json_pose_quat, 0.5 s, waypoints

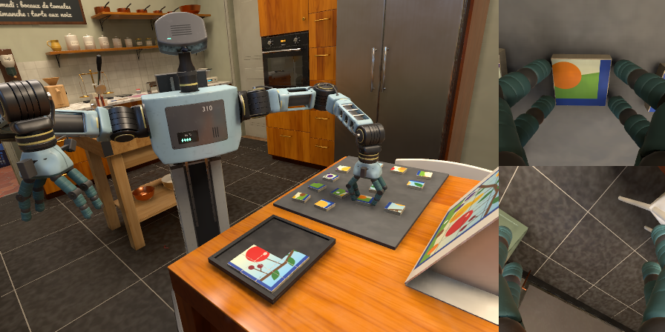R 452 -361 261, 0 0 -100, 43 91 0, 112, tips 19 -66 131, 19 66 131, -19 66 131, -19 -66 131. L 389 479 33, 0 0 -100, 86 50 0, 51, tips 19 34 131, 19 -33 131, -19 -33 131, -19 33 131. Base. Camera 1089 -172 526, -88 31 -36, 36 93 -9
{"right": {"position": [0.452, -0.361, 0.261], "rotation": [0.003, -0.218, -0.976, 0.000], "gripper": 0.112, "thumb": [0.019, -0.066, 0.131], "index": [0.019, 0.066, 0.131], "middle": [-0.019, 0.066, 0.131], "ring": [-0.019, -0.066, 0.131]}, "left": {"position": [0.389, 0.479, 0.033], "rotation": [0.001, -0.499, -0.867, 0.001], "gripper": 0.051, "thumb": [0.019, 0.034, 0.131], "index": [0.019, -0.033, 0.131], "middle": [-0.019, -0.033, 0.131], "ring": [-0.019, 0.033, 0.131]}, "base": [0.000, 0.000, 0.000]}

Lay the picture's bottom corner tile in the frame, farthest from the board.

{"right": {"position": [0.451, -0.361, 0.261]}, "left": {"position": [0.389, 0.479, 0.032], "rotation": [0.000, -0.499, -0.867, 0.000], "gripper": 0.030, "thumb": [0.019, 0.024, 0.129], "index": [0.019, -0.018, 0.128], "middle": [-0.019, -0.018, 0.128], "ring": [-0.019, 0.018, 0.128]}}
